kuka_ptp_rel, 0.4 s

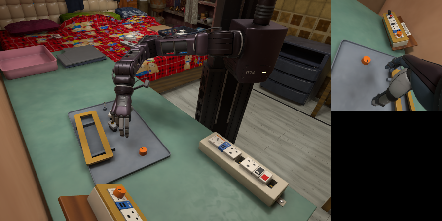R joints 109 127 -107 108 83 -55 -8, 254 -536 75, 0 0 -100, 98 -19 0, 70, tips 12 -2 105, 20 81 106, 5 80 105, -9 34 56, -18 33 50. Torso joints 584. Base. Camera 845 -505 568, -80 15 -58, 15 99 4

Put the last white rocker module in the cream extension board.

PTP_REL {A1 -0.63, A2 10.62, A3 6.34, A4 -10.63, A5 11.25, A6 -5.89, A7 -23.29}
